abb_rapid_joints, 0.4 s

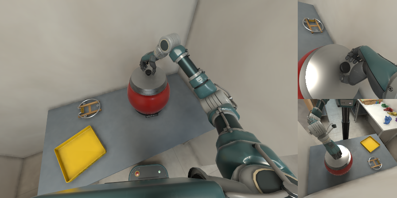R joints 55 24 -40 84 59 -79 -13, 631 -39 364, 0 -1 -100, 63 77 -1, 52, tips 15 13 124, 21 80 125, 4 80 125, -12 81 122, -28 83 109. Torso joints 858. Base. Head -4 56. Camera 126 -8 817, 56 -4 -83, -7 -100 0
MoveAbsJ [55.0,23.9,-40.3,84.2,59.1,-79.2,-12.8], vmax, fine, tool0;
g_MoveTo 52.1;
Set_thumb [14.6,13.1,124.4];
Set_index [21.0,80.0,125.2];
Set_middle [4.1,80.4,124.8];
Set_ring [-12.4,81.2,121.7];
Set_little [-27.7,83.2,109.0];
Set_torso [857.8];
Set_base [0.0,0.0,0.0];
Set_head [-4.0,55.9];

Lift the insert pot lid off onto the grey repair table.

MoveAbsJ [53.7,23.9,-40.6,83.8,58.5,-77.6,-13.4], vmax, fine, tool0;
g_MoveTo 52.4;
Set_thumb [14.6,12.8,123.8];
Set_index [20.9,80.2,125.2];
Set_middle [4.1,80.6,124.8];
Set_ring [-12.5,80.9,121.7];
Set_little [-27.7,83.8,108.9];
Set_base [0.1,-0.1,0.0];
